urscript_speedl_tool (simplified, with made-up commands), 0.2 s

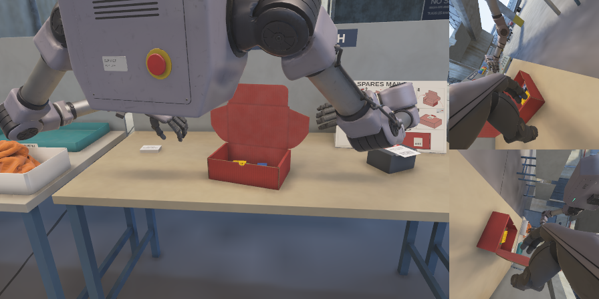R 332 320 1019, -46 48 75, -86 -3 -51, 52, tips 15 13 125, 24 80 125, 5 80 125, -14 80 122, -35 81 109. L -196 353 1039, 24 92 31, -91 10 41, 57, tips 15 -11 124, 24 -83 126, 5 -83 125, -14 -83 122, -36 -83 109. Base. Camera 520, -1 37 93, 100 4 0

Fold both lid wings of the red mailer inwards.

right: speedl(in_tool([-0.015, -0.011, 0.019, -0.06, -0.05, -0.04]), a=5)
right: rq_move(116)
right: set_thumb([0.000, 0.000, 0.000])
right: set_index([0.000, 0.000, 0.000])
right: set_middle([0.000, 0.000, 0.000])
right: set_ring([0.000, 0.000, 0.000])
right: set_little([0.000, 0.000, 0.000])
left: speedl(in_tool([-0.079, 0.067, -0.001, 0.21, -0.43, 0.52]), a=5)
left: rq_move(103)
left: set_thumb([0.000, 0.000, 0.000])
left: set_index([0.000, 0.000, 0.000])
left: set_middle([0.000, 0.000, 0.000])
left: set_ring([0.000, 0.000, 0.000])
left: set_little([0.000, 0.000, 0.000])
set_base([0.000, 0.000, 0.00])
